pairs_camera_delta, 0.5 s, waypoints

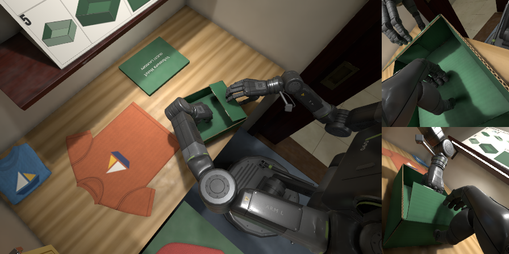R 185 -108 873, -58 33 75, -81 -16 -56, 59, tips 15 10 124, 21 83 125, 4 84 125, -12 86 122, -28 88 109. L 44 -19 910, -6 35 94, -88 42 -22, 38, tips 15 -20 125, 21 -73 126, 4 -73 125, -13 -73 122, -27 -75 109. Base. Camera 857, 6 -35 -93

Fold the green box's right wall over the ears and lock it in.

R: position x=-6 y=+1 z=+7 rotation rx=+1.4 ry=+6.3 rz=-7.4 grip=-4 thumb thumb_x=+0 thumb_y=+1 thumb_z=+0 index index_x=+0 index_y=-3 index_z=+0 middle middle_x=+0 middle_y=-2 middle_z=+0 ring ring_x=+0 ring_y=-3 ring_z=+0 little little_x=+0 little_y=-3 little_z=+0 | L: position x=-1 y=+9 z=+13 rotation rx=-0.1 ry=+0.0 rz=-0.4 grip=-1 thumb thumb_x=+6 thumb_y=+1 thumb_z=+1 index index_x=-1 index_y=+2 index_z=-1 middle middle_x=+0 middle_y=+0 middle_z=+0 ring ring_x=+0 ring_y=+1 ring_z=+0 little little_x=+0 little_y=+0 little_z=+0 | base forward=+0 left=+1 turn_left=+0.0
